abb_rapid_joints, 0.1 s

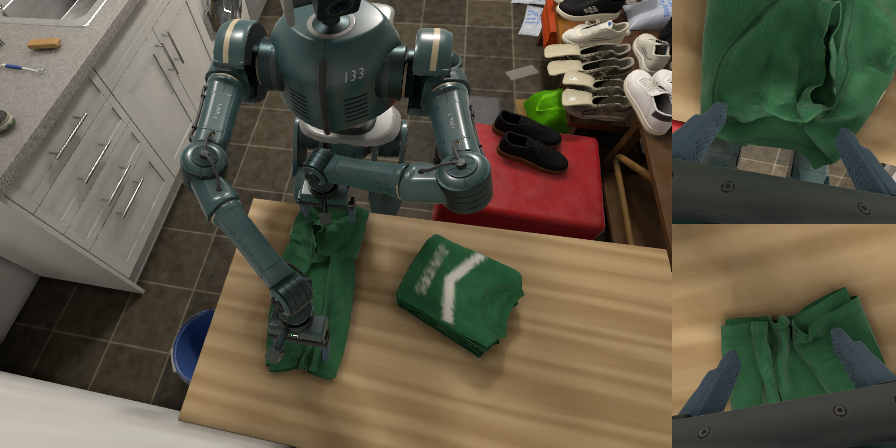R joints 92 -2 -111 51 -89 64 55, 618 21 870, 29 2 -96, 1 -100 -2, 90. L joints 98 15 -108 124 -91 71 109, 277 11 878, -2 -1 -100, 2 -100 1, 108. Torso joints 365. Base. Camera 759 190 1738, -46 -16 -87, -19 98 -8
T_ROB_R: MoveAbsJ [91.6,-2.4,-110.9,50.9,-89.0,64.0,55.3], vmax, fine, tool0;
T_ROB_R: g_MoveTo 89.7;
T_ROB_L: MoveAbsJ [98.5,14.7,-108.4,123.9,-91.0,71.3,109.0], vmax, fine, tool0;
T_ROB_L: g_MoveTo 107.6;
Set_torso [365.5];
Set_base [0.0,0.0,0.0];

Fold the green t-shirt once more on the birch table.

T_ROB_R: MoveAbsJ [90.4,-2.4,-111.4,50.3,-89.6,62.9,55.1], vmax, fine, tool0;
T_ROB_R: g_MoveTo 82.8;
T_ROB_L: MoveAbsJ [97.0,13.7,-110.3,123.4,-94.1,70.5,110.2], vmax, fine, tool0;
Set_base [-0.1,0.0,0.0];
